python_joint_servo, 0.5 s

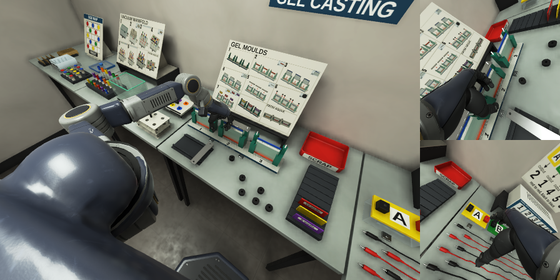R joints 80 66 -63 111 62 -87 17, 452 -359 203, 0 0 -100, 100 0 0, 96, tips 15 -12 123, 21 106 124, 4 106 125, -13 107 122, -28 104 102. L joints 71 77 -86 87 94 -60 -29, 519 316 122, 0 0 -100, -77 64 0, 37, tips 15 -21 125, 24 -73 125, 6 -73 126, -10 -40 66, -21 -39 60. Torso joints 559. Base. Head 37 49. Camera 95 48 617, 52 40 -75, 60 -80 0
right.servo_j([1.402, 1.147, -1.105, 1.940, 1.076, -1.516, 0.298])
right.gripper.move(0.096)
right.move_thumb(0.015, -0.012, 0.123)
right.move_index(0.021, 0.106, 0.124)
right.move_middle(0.004, 0.106, 0.125)
right.move_ring(-0.013, 0.107, 0.122)
right.move_little(-0.028, 0.104, 0.102)
left.servo_j([1.245, 1.351, -1.510, 1.512, 1.643, -1.040, -0.510])
left.gripper.move(0.037)
left.move_thumb(0.015, -0.021, 0.125)
left.move_index(0.024, -0.073, 0.125)
left.move_middle(0.006, -0.073, 0.126)
left.move_ring(-0.010, -0.040, 0.066)
left.move_little(-0.021, -0.039, 0.060)
torso.move(0.559)
base.move(0.000, 0.000, 0.000)
head.move(0.647, 0.850)

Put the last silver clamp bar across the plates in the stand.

left.servo_j([1.254, 1.259, -1.505, 1.321, 1.877, -1.378, -1.333])
left.gripper.move(0.038)
left.move_middle(0.006, -0.073, 0.125)
left.move_ring(-0.010, -0.041, 0.066)
